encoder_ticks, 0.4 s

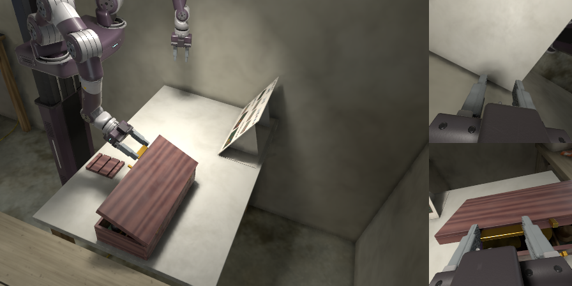R joints 22 45 62 85 -21 -74 -5, 470 -275 201, 88 0 -47, 0 -100 0, 70. L joints 20 34 7 124 0 15 -90, 366 300 302, 0 0 -100, -94 -34 0, 44. Torso joints 924. Base. Camera 972 -1059 1060, -20 73 -66, 93 35 11
2302,2565,2755,3016,1813,1207,1990,70,2276,2430,2128,3460,2051,2219,1021,44,924,0,0,2048

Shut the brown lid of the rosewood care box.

2304,2569,2755,3013,1812,1208,1990,62,2275,2430,2128,3460,2050,2219,1023,44,924,0,0,2048
